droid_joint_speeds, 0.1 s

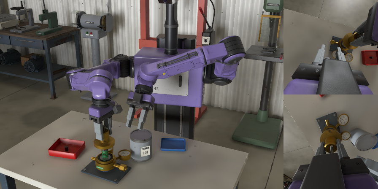R joints 92 29 106 75 -41 -137 -153, 582 -155 976, 0 0 -100, -94 33 0, 39. L joints 130 12 67 103 65 72 -115, 529 -50 998, 63 -10 -77, -16 -99 0, 38. Torso joints 655. Base. Camera 1606 274 1607, -89 -24 -39, -26 97 -2

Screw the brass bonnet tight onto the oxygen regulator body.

[-0.19, 0.05, -0.01, 0.11, -0.26, 0.22, -0.12, 0.70, 0.00, 0.01, 0.00, 0.01, 0.00, 0.00, 0.00, 0.60, 0.000, 0.000, 0.000, 0.00]
